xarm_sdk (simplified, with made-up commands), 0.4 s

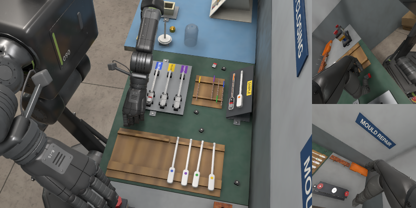R 311 -383 494, 0 0 -100, 100 0 0, 96, tips 15 -12 123, 21 106 124, 4 106 125, -13 107 122, -28 104 102. L 180 77 15, 0 0 -100, -11 99 0, 12, tips 17 -28 107, 17 -66 107, 6 -44 74, -10 -40 66, -21 -39 59. Base. Camera 532 -590 1102, -22 56 -80, 93 36 0
right.set_servo_cartesian([310.6, -383.3, 494.0, -180.0, -0.2, 90.0])
right.set_gripper_position(850)
right.move_thumb(14.9, -12.0, 123.1)
right.move_index(21.1, 105.6, 124.2)
right.move_middle(3.9, 106.3, 125.3)
right.move_ring(-12.5, 106.7, 121.6)
right.move_little(-28.2, 104.4, 102.2)
left.set_servo_cartesian([179.7, 77.1, 14.6, -180.0, 0.0, -173.9])
left.set_gripper_position(107)
left.move_thumb(17.1, -27.9, 106.6)
left.move_index(17.4, -66.2, 107.5)
left.move_middle(6.3, -43.7, 74.0)
left.move_ring(-10.1, -39.9, 65.9)
left.move_little(-21.1, -39.0, 59.4)
base.move(0.0, 0.0, 0.0)

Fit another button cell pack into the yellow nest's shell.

right.set_servo_cartesian([310.3, -383.2, 494.1, -179.9, -0.2, 90.0])
left.set_servo_cartesian([179.2, 76.6, 4.0, -180.0, 0.1, -174.9])
left.set_gripper_position(108)
left.move_thumb(17.0, -27.7, 106.6)
left.move_index(17.2, -66.2, 107.4)
left.move_middle(6.3, -43.9, 74.0)
left.move_ring(-10.2, -39.9, 65.9)
left.move_little(-21.5, -38.8, 59.3)
base.move(-0.1, 0.0, 0.0)
